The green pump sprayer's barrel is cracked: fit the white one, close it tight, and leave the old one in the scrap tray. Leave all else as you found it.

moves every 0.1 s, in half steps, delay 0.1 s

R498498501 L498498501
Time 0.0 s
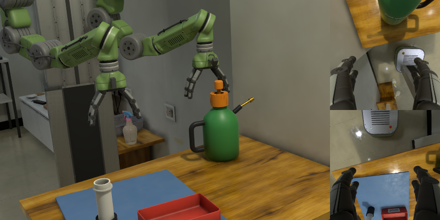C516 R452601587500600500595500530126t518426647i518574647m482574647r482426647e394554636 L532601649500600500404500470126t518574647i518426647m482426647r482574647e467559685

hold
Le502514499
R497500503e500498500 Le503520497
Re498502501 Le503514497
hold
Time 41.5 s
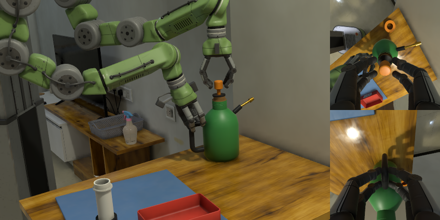C516 R516615596533594511468500595010t518487646i518513646m482513646r482487646e421566571 L537584603500600500599500488031t518522647i518475646m482475646r482525647e470540636

Lt500494500i500505500m500505500r500495500
Lt500494500i500504500m500505500r500495500
Lt500494500i500504500m500505500r500495500
Lt500494500i500504500m500505500r500495500
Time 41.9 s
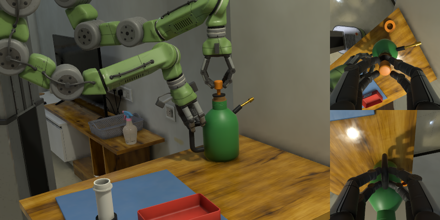C516 R516615596533594511468500595010t518487646i518513646m482513646r482487646e421566571 L537584603500600500599500488018t518514647i518480646m482481646r482519647e470540636

Lt500494500i500504500m500505500r500495500
Lt500494500i500504500m500505500r500495500
Lt500494500i500504500m500505500r500495500
Li500505500m500505500r500495500
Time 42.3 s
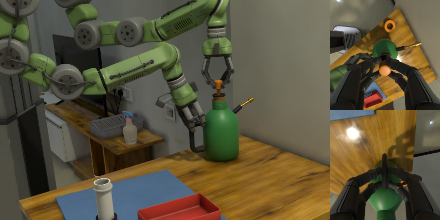C516 R516615596532594511468500595010t518487646i518513646m482513646r482487646e421566571 L537584603500600500599500488006t518507647i518485646m482486647r482514647e470540636

Lm500505500r500495500
Li500505500m500500499r500494500
Li500505500m500499499r500499499
Li500505500r500500499
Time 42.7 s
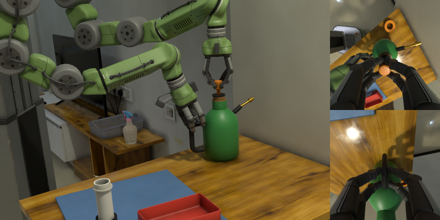C516 R516615596533594511468500595010t518487646i518513646m482513646r482487646e421566571 L537584603500600500599500488000t518504647i518489647m482488647r482510648e470540636

Li500505500
Lt500495498i500505498m500504499r500494498
L498486501t500486492i500518490m500518492r500480491
L498470501t500477486i500530481m500530483r500468482
L498452501t500480487i500529482m500527485r500473484
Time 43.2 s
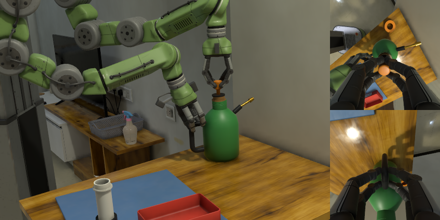C516 R516615596533594511468500595010t518487646i518513646m482513646r482487646e421566571 L537583603500600500599500488000t518504647i518492647m482489646r482507646e470540636

Re502502501 L496442501t500483490i500525486m500521489r500479488e504452499
L496428499t500481489i500528483m500524487r500477486
L496420499t500479487i500531480m500527484r500474483
L498414501t499477485i500534477m500530481r500471480
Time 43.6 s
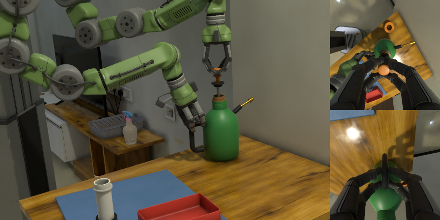C516 R516615596533594511468500595010t518487646i518513646m482513646r482487646e421567571 L537572603500600500599500488000t519502646i518492646m482492644r482503644e470531636

L498414501
L498430501
L496448501
L496472501
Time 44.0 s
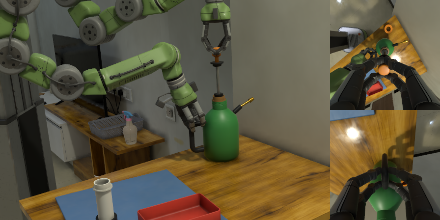C516 R516615596533594511468500595010t518487646i518513646m482513646r482487646e421567571 L537556603500600500599500488000t519502646i518493646m482493644r482503644e471518635

L498488501
hold
hold
Rt500520490i500472486m500470484r500529484 L486498517496500493500
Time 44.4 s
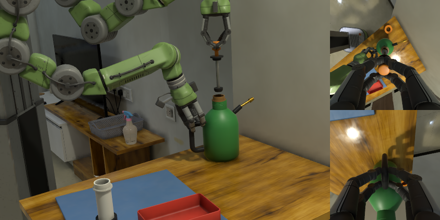C516 R516615596533594511468500595010t518487646i518513646m482513646r482487646e421567571 L537552603500600500599500488000t519502646i518493646m482493644r482503644e472515635

Rt500509496i500488495m500487494r500513494 L477500536493500483500
Rt500499500i500500501m500500501r500500501 L467502556490500474500
Rt500499500i500501500m500501500r500499500e502498501 L459506566490500472500e431588550
Rt500498500i500501500m500501500r500499500 L457526567
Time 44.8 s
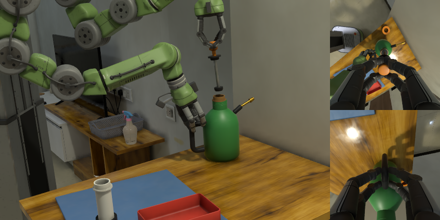C516 R516615596532594511468500595012t518486646i518514646m482514646r482486646e421567570 L534552609511599496599489488000t519502646i518493646m482493644r482503644e464523641

R496494501i500502499m500502499r500499499 L464554563501500502500
R493476498499498504500t500496499i500504499m500504499r500496499 L474580552507500517500
R488456493498498509500t500490500i500511500m500511500r500489500 L478598544511500524500
R478432490495498512500t500484501i500515501m500515501r500484501 L478602544511500522500
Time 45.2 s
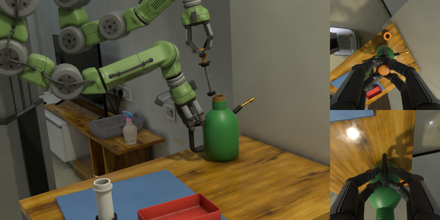C516 R515613596532594511468500595017t518483646i518517646m482517646r482484646e422566571 L527562622514599494598485488000t519502646i518493646m482493644r482503644e454536648

R472410490492496515500t500486501i500514501m500515501r500485501 L473598548507500517500t500482489i500527484m500522488r500478487e485552519
R480396496493496519500 L464582561503500512500t500484490i500525486m500520489r500480488e474558524
R499394502492496521500i500505500m500505500 L460562568502500506500
R535406513492496521500 L464538561
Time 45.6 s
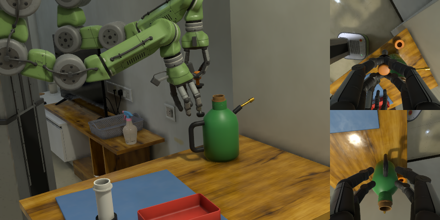C516 R511597594522597508466500594048t518467647i518532647m482532647r482468647e425557571 L522582632501600500599499488000t519502646i518492646m482493644r482503644e450545652

R566424524492496521500 L475520543
R586450529494496521500 L488506524t499481489i500528483m500523487r500477486
R588474528495496518500 Lt499479487i500531480m500527484r500474483
R569492521495496512500 Lt499477485i500534477m500529481r500471480
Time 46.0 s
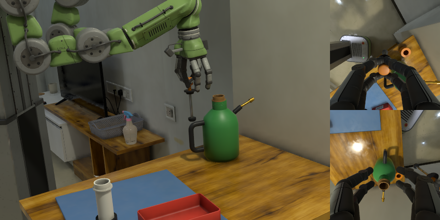C516 R522581598507600503463500593051t518466647i518534647m482534647r482466647e446540577 L516588642501600500599499488000t519503646i518493646m482493644r482503644e444550656

R546500515495498506500 L497498497
R519502507499500502500
hold
R495498497501500498500
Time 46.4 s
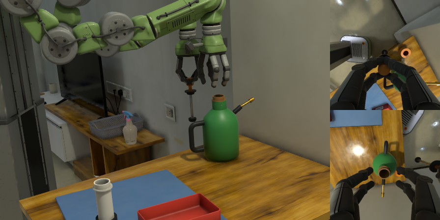C516 R533581602499600500462500592051t518466647i518534647m482534647r482466647e460531582 L516588642500600500599500488000t519502646i518493646m482493644r482503644e444550656

hold
hold
hold
hold
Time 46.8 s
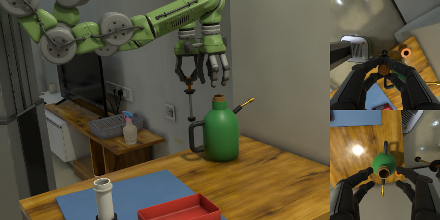C516 R533581602500600500462500592051t518466647i518534647m482534647r482466647e459532582 L516588642500600500599500488000t519502646i518493646m482493644r482503644e444550656

R498498499
R497498497
hold
R498500499
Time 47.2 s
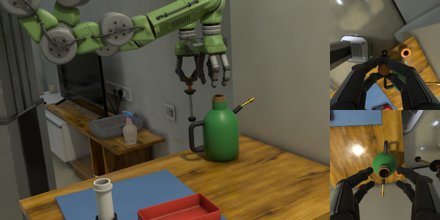C516 R533581602500600500462500592051t518466647i518534647m482534647r482466647e459532581 L516588642500600500599500488000t519502646i518493646m482493644r482503644e444550656

hold
hold
hold
L498498499
